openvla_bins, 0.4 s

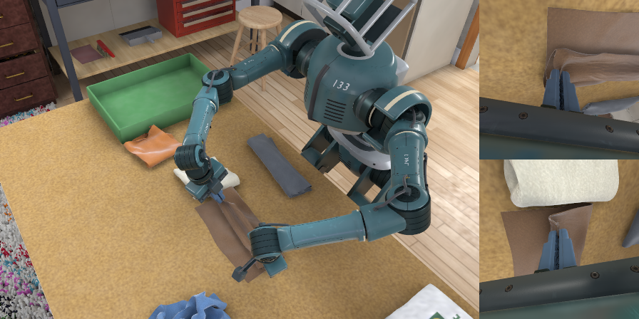R -58 108 1279, 32 55 78, 64 -73 25, 3. L 73 247 1135, 9 34 93, -48 -81 34, 3. Base. Camera 999, 1 -73 -69

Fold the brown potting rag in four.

127 129 128 129 129 128 10 127 129 129 129 128 128 10 128 128 128
